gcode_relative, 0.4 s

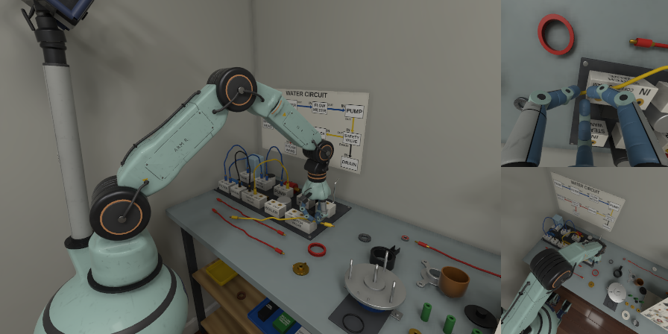R 530 -155 67, 0 -1 -100, 36 93 -1, 13, tips 0 -16 146, 12 6 145, -13 8 146. Base. Camera -154 -593 590, 62 69 -38, 73 -68 -5

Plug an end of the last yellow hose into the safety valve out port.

G91 G1 X0.1 Y0.0 Z1.9 A0.0 B0.0 C0.0 S24.8
M100 (thumb) 0.0 0.3 0.0
M100 (index) -0.3 -0.4 -0.5
M100 (middle) -0.1 -0.4 0.1
